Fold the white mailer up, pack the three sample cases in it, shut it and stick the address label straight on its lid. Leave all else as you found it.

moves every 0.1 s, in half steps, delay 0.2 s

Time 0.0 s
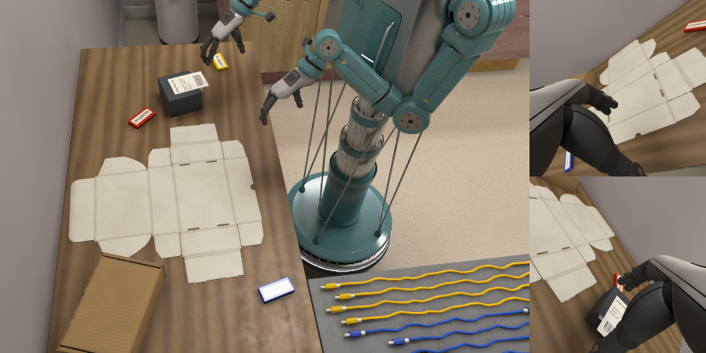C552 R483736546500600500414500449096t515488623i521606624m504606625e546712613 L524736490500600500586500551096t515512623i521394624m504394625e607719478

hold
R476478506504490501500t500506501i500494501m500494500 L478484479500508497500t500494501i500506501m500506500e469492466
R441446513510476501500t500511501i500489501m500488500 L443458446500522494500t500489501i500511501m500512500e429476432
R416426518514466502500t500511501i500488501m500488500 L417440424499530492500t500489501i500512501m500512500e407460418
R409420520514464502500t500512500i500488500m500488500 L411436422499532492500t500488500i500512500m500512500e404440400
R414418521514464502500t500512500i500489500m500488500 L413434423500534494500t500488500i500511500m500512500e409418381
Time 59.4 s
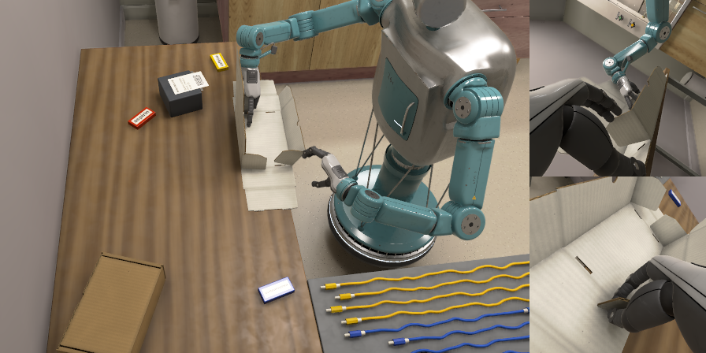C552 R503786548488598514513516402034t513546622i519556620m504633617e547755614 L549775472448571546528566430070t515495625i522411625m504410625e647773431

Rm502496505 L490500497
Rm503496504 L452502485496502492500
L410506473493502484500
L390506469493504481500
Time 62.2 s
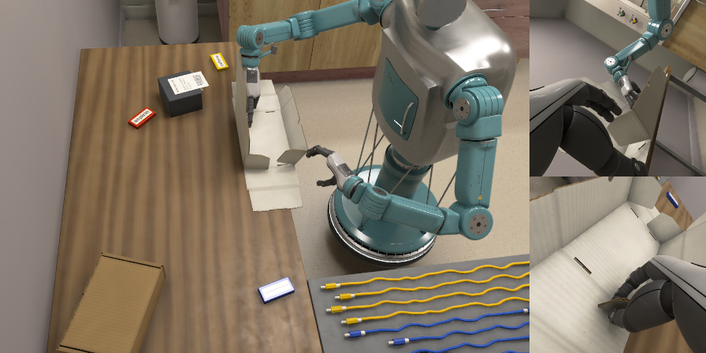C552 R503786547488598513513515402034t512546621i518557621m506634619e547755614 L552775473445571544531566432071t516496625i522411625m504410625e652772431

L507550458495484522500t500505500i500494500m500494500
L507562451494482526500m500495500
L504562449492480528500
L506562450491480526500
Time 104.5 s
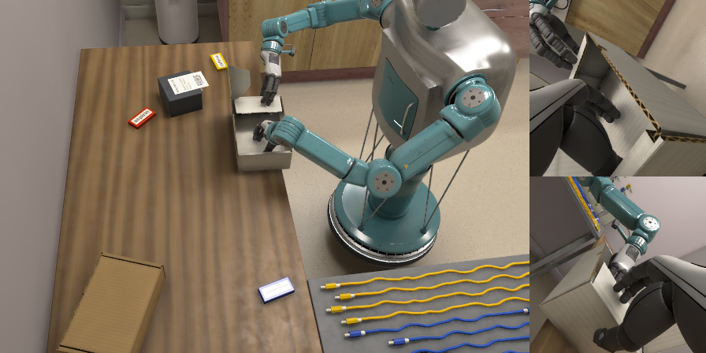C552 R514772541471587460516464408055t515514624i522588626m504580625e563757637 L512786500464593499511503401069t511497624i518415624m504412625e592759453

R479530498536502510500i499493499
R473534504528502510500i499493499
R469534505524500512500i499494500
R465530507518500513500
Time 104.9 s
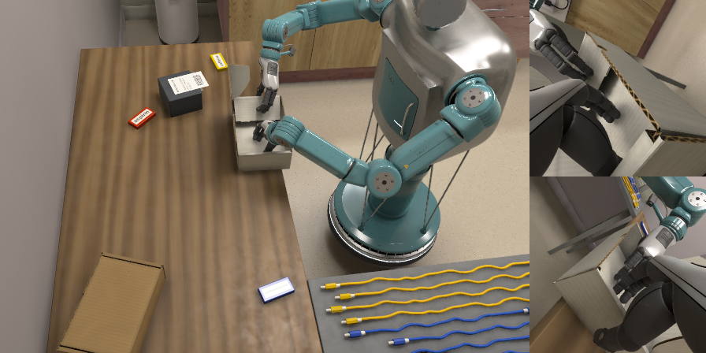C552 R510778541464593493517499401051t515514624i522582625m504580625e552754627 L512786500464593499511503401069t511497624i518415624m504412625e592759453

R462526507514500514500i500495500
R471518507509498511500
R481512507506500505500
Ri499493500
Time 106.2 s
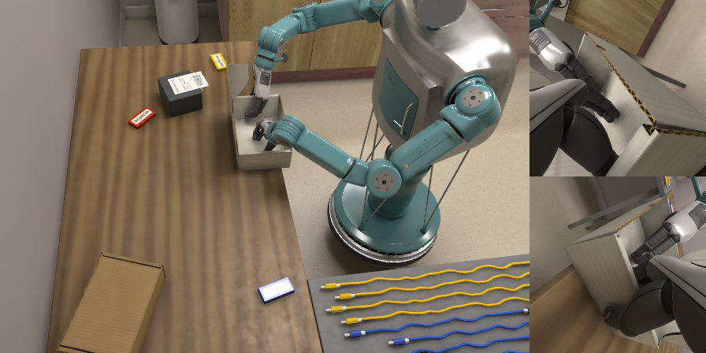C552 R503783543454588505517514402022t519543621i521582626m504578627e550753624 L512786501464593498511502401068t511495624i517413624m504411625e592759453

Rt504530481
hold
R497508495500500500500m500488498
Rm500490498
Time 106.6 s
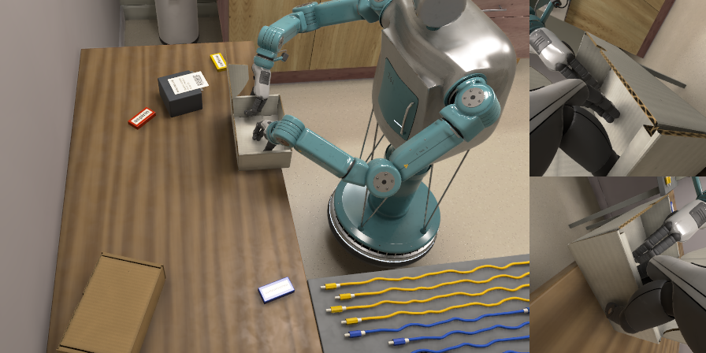C552 R502783544453588505517515403011t519550619i522578626m504575626e550753624 L512786501464593498511502401069t511496624i517413624m504411625e592759453

hold
Ri500494499
R499508492497502503500i500492499
R502516494495502512500i500491499
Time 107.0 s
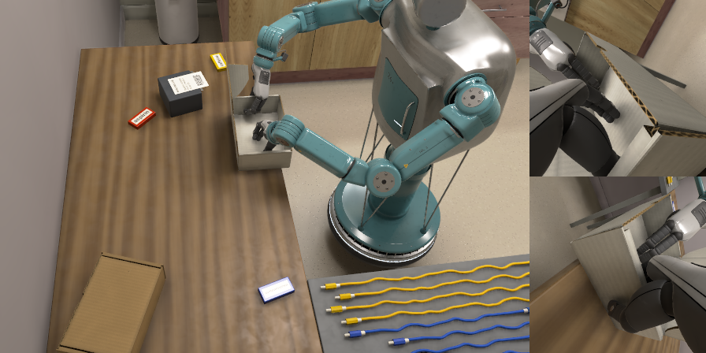C552 R502783545453588506517515403005t519553617i522574626m504571625e551753625 L512786501464593498511502401069t511496624i517414624m504411625e592759453

R504524495494500519500
R504530498495500522500i499491499m500493498
R503536500495500522500
R503544500498500521500
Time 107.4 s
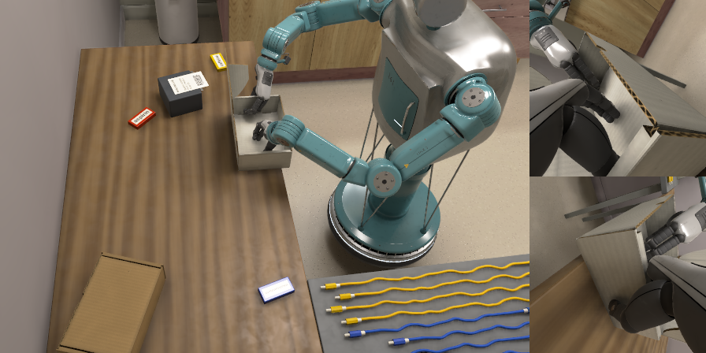C552 R502784545442581502515513402004t517554617i522574626m504572626e555755629 L512786501464593498511502401069t511496624i517413624m504411625e592759453

R503548503499500520500
hold
hold
R500546503
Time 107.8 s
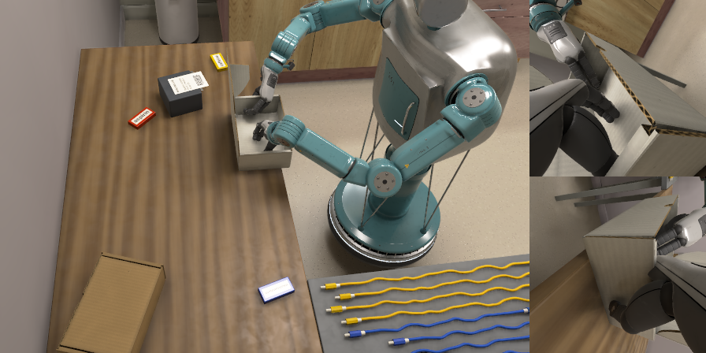C552 R502784545434575501511511401004t517553617i522573626m504572626e557757631 L512786501464593498511502401068t511495624i517413624m504411625e592759454

hold
R500538503502496507500 L503526497
R497520500500498503500 L504500495495498493500
R494506492502500501500 L506462490497496495500
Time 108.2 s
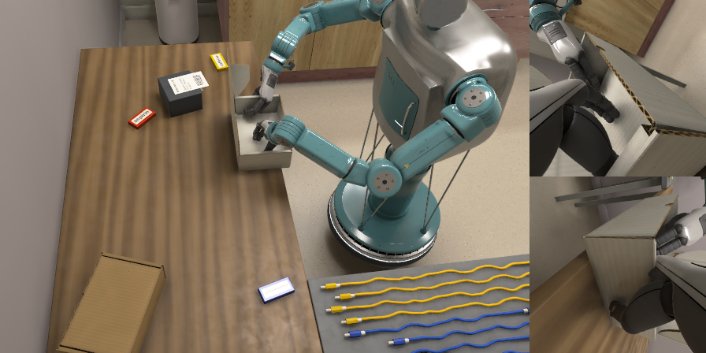C552 R502784545435576502511512401004t517553617i522573626m504572626e557757631 L512786501464593498512502401068t511495624i517413624m504411625e592759453

R485504474 L505412475t502501500i502499501
R478506458 L506390453501496498500i501499500m500499500
R478506452 L508410426507488495500
R478506452 L511440404514478493500
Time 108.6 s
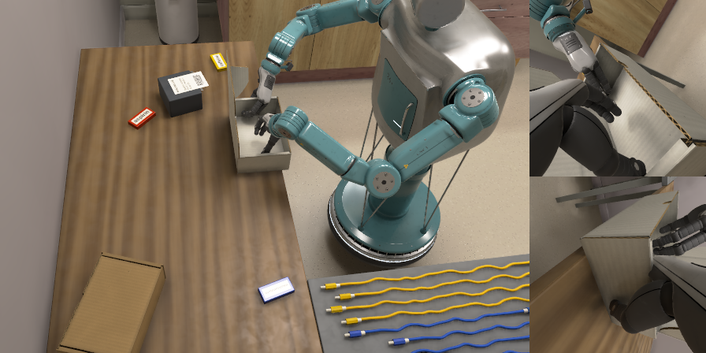C552 R500784542436577503510513401005t517554617i522574626m504574626e555757628 L513774497466594496514501401069t515495624i520411625m504411625e591756451

R478506452 L512464384521468491500
R481506458 L508478376523462491500
R484506466 L503484382525460492500
R488506474 L493486394528460495500
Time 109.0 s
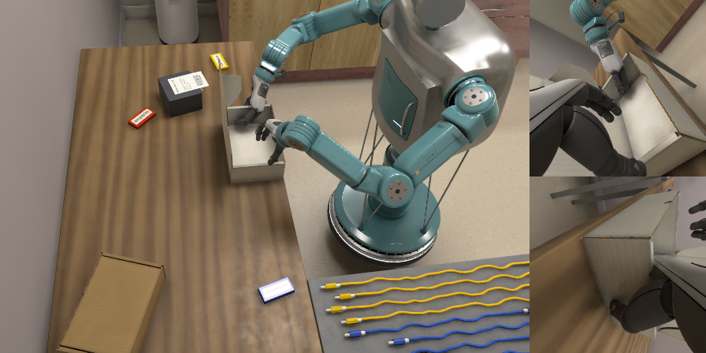C552 R495784532435576503511513401005t517554617i522574626m504574626e551759618 L516762475471596501533511406070t515496624i521411625m504411625e594751440

R493508484 L478484405531458497500
L471486417533456502500
R500510497 L469490434534458503500
R500512497499500502500 L467494449536462504500
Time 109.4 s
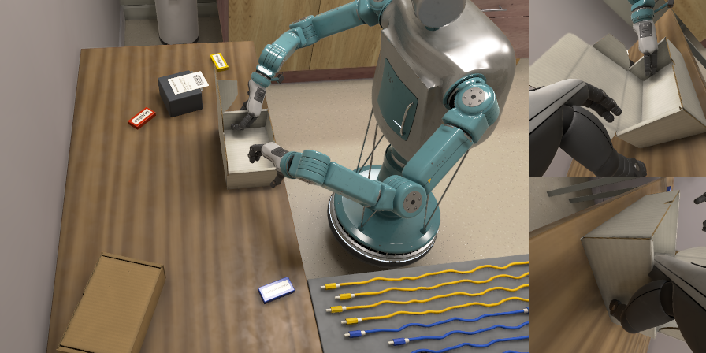C552 R493784528435576503511513401005t517554617i522575626m504574626e549759612 L512757451471594516563531429070t515496624i521411625m504411625e601751432

R500516497 L464498459539464507500
R501520498 L460504466542466509500
R501526498 L457508474542468512500
R500528500 L452510488541470514500
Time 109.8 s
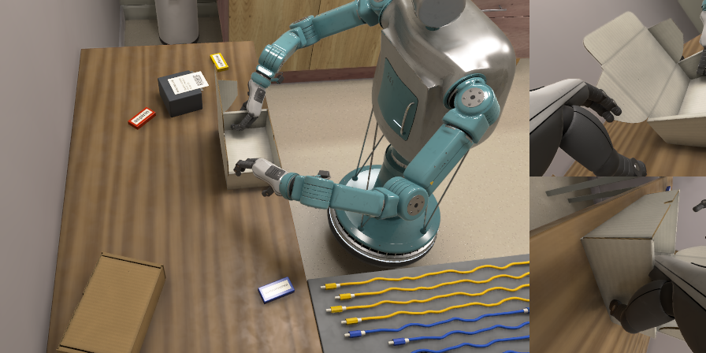C552 R493784527435576502510512401005t517554617i522574626m504574626e549759612 L504755442460585534576551460070t515496624i521411625m504411625e603754433

R500530500 L445512506540472515500
L447514516530478515500
L467510511513488509500
hold
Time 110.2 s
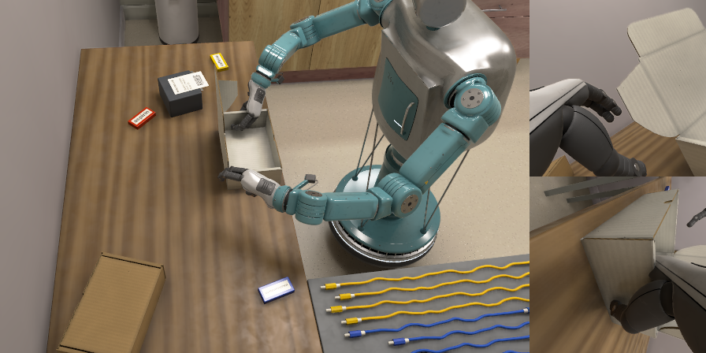C552 R493784527435576502510511401005t517554617i522574626m504574626e549759612 L493756443444569547575566492070t515496624i521411625m504411625e601760441

L497504497500500500500
hold
hold
L522502524498498499500
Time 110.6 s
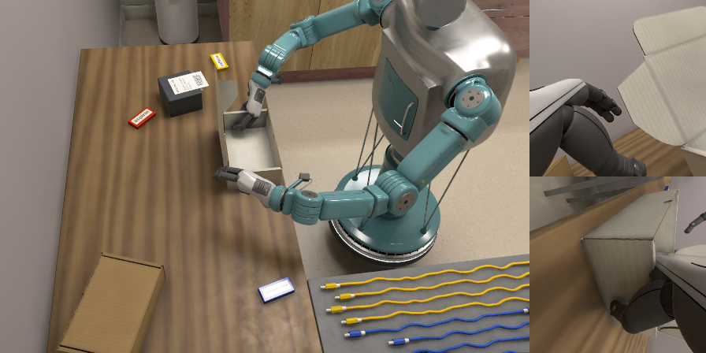C552 R493784527435576502510511401005t517554617i522574626m504574626e549759612 L492757443443567547574567495070t515496624i521411625m504411625e600760442

L548502549497494497500
L564502552493498496500
L566504548485506496500
L550504558477512496500
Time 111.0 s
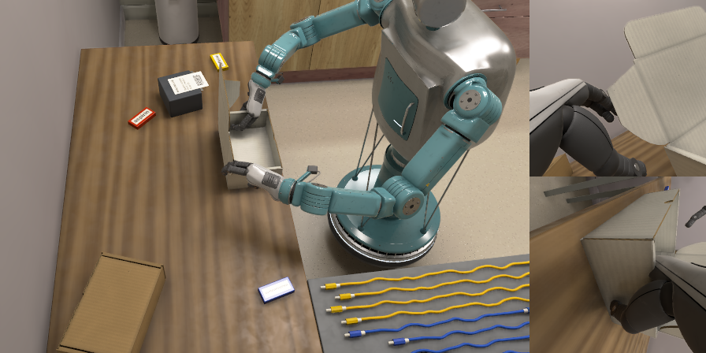C552 R493784527435576502510511401005t516554617i522574626m504574626e549759612 L499756449442569544575566496071t515496624i521410625m504411625e606766443

L524502570472514499500i501501501
L490500573471510507500
L462500567473506514500i502501501
L445502553479502516500
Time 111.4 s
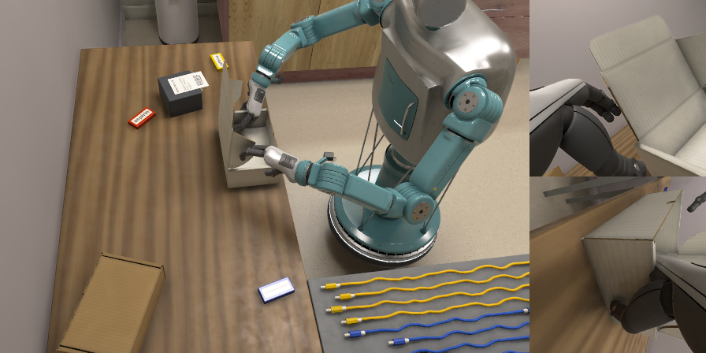C552 R493784527435576501511511401005t517554617i521574626m504574626e550759612 L508756463443576533573564478070t515496624i520411626m504411625e614771443

L436506538484498515500
L434510525487496515500
L438512518488494514500i501498499e470484514
L460510510491496508500i500498499e483486501
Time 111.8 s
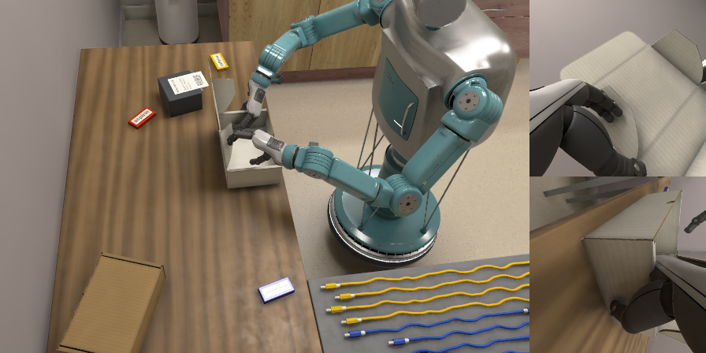C552 R493784527435576501511511401005t517554617i521574626m504574626e550759612 L498756471435572524566569470069t515496624i522413626m504411625e608771448

Le494494498
L494504500500500500500i499499500m500497500
L500502497501502498500i499500500
L530498486499508489500m500496500
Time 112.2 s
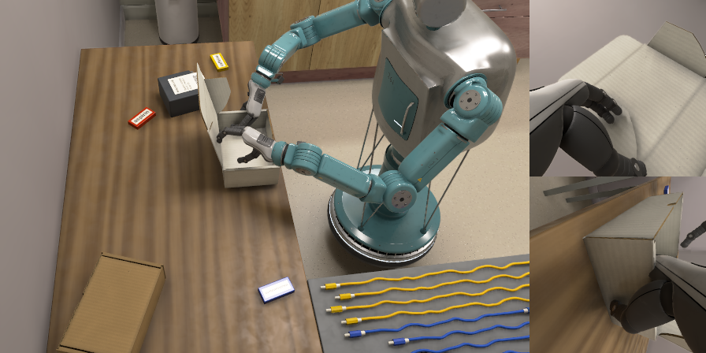C552 R493784527435576502510511401005t517554617i521574626m504573626e549759612 L491757473431570519563571468069t515496624i522410625m504413625e604769450

L559492471497514482500m500496501
L565492463498514480500m500496501
L556496461498514480500m500500501
L539498457500514482500m500502500
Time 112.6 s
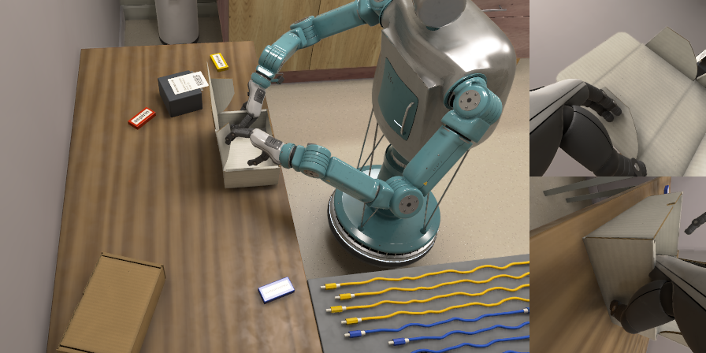C552 R493784527435576502510511401005t517554617i521574626m504573626e549759612 L500756469438575522566565463071t515496624i521411625m504409625e607768444

L524500450502512486500
L511500447502510486500
L506498447499506483500
L515498452492498475500
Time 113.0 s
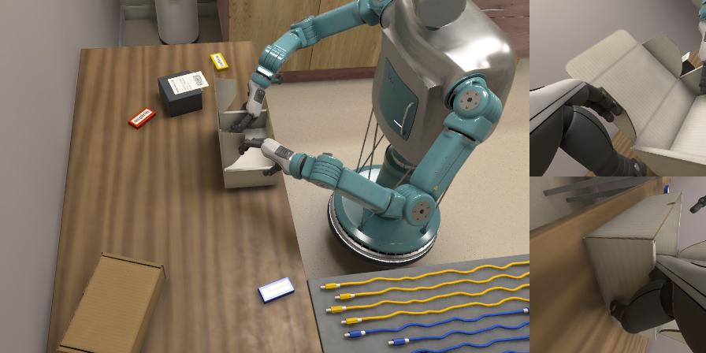C552 R493784527435576502510511401005t517554617i521574626m504573626e549759612 L509755460449582527570557457070t515496624i521411625m504410626e611763435

L525498458485488469500
L519500471487490478500
hold
hold
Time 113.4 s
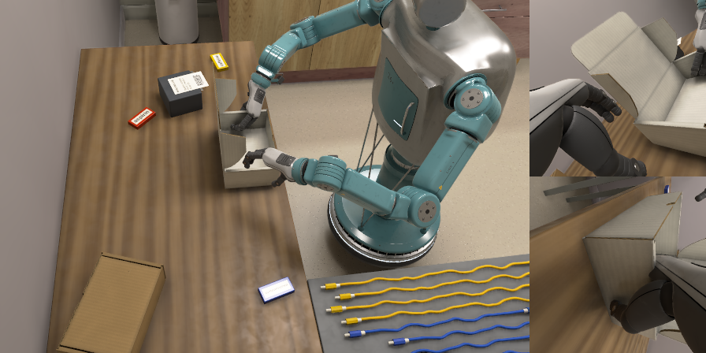C552 R493784527435576502510511401005t517554617i521574626m504573626e549759612 L514755449465592519581540456070t515496624i521411625m504410626e610755428

L497502500
R502528501502498501500t505516489i500493499m500494498 L504502495t500502500i500498500m500498500
R502522501t502506497i500497500m500498500 L533508468497510495500t500506500i500494500m500494500
R502514501t500499500i500501500m500501500 L565514439491520489500
R502506501t500499500m500501500 L582514425489524488500
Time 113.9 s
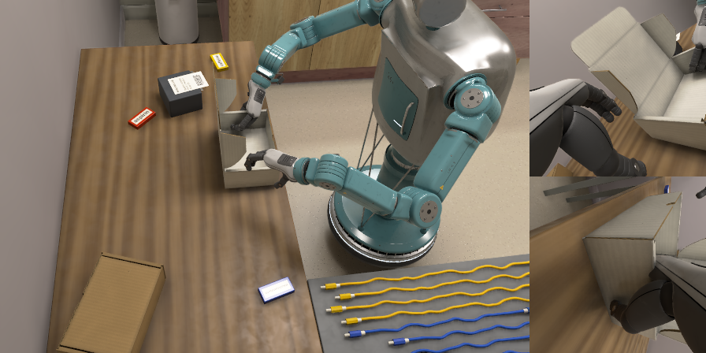C552 R493784527435576502510511401005t516554617i521574626m503573625e549759612 L515755448466592519580539455072t515496624i521410625m504410626e613754426

R503492503502498501500t500499500i500502500m500502500 L586514426489524488500
R517462504501498490500t500499500i500503500m500503500 L586512426489524488500
R533428504497498479500t500491502i500505500m500506500 L587512425489524488500
R543414505496500473500t499469505i500509499m500510499 L589514423489524488500
